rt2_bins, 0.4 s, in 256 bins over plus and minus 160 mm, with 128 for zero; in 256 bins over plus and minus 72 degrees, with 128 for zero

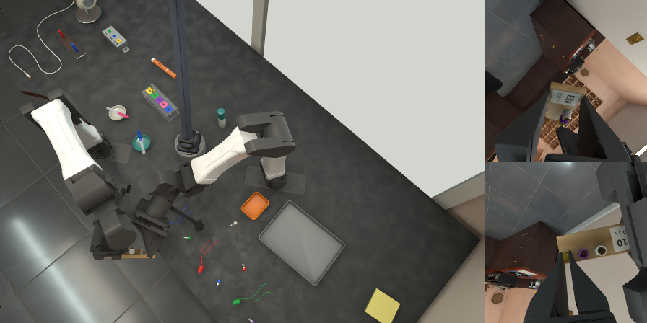R 366 -94 987, 55 -11 -83, -19 95 -26, 9. L 364 -5 939, 88 -36 -30, 42 34 84, 43. Camera 430 252 1896, -35 -6 -93, -18 98 0

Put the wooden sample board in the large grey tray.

0 128 127 128 180 138 102 234 128 128 128 128 128 128 126
